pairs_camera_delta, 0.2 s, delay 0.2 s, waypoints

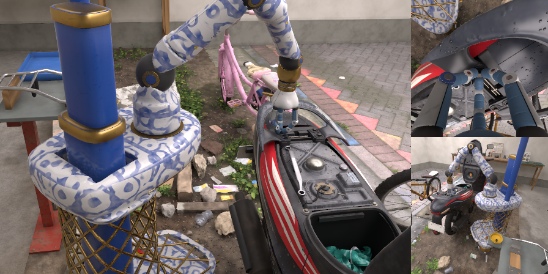R 260 -28 1407, -4 87 49, 85 -23 47, 7, tips 0 -12 145, 10 7 145, -11 5 145. Base. Camera 705, 3 -87 -49

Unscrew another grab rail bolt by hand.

position x=-1 y=-2 z=+0 rotation rx=+1.9 ry=-48.6 rz=-27.4 grip=-7 thumb thumb_x=+0 thumb_y=+9 thumb_z=-5 index index_x=-8 index_y=-10 index_z=-6 middle middle_x=+13 middle_y=-4 middle_z=-7 | base forward=+0 left=+0 turn_left=+0.0
